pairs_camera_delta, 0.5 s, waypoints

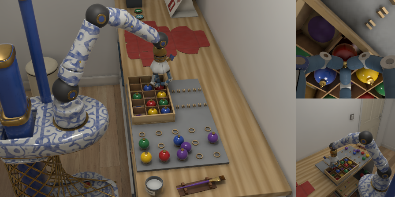R 57 -67 1874, 1 78 62, 33 59 -74, 6, tips 0 -13 133, 10 5 133, -8 5 133. Base. Camera 1191, 0 -78 -63

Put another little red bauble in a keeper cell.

position x=+0 y=+1 z=+1 grip=+3 thumb thumb_x=+0 thumb_y=-2 thumb_z=+0 index index_x=+2 index_y=+1 index_z=+0 middle middle_x=-2 middle_y=+1 middle_z=+0 | base forward=+0 left=+0 turn_left=+0.0
